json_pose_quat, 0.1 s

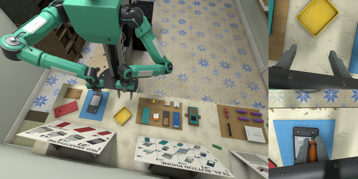R 456 35 890, -1 -1 -100, -16 99 -1, 15. L 491 237 919, 34 -1 -94, -2 -100 1, 71. Base. Camera 877 368 1751, -48 -8 -88, -14 99 -2
{"right": {"position": [0.456, 0.035, 0.890], "rotation": [0.003, 0.078, -0.997, 0.004], "gripper": 0.015}, "left": {"position": [0.491, 0.237, 0.919], "rotation": [0.005, 0.985, -0.010, 0.175], "gripper": 0.071}, "base": [0.000, 0.000, 0.000]}

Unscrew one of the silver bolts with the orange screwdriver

{"right": {"position": [0.458, 0.035, 0.889], "rotation": [0.005, -0.182, -0.983, 0.004], "gripper": 0.000}, "left": {"position": [0.492, 0.237, 0.918]}}
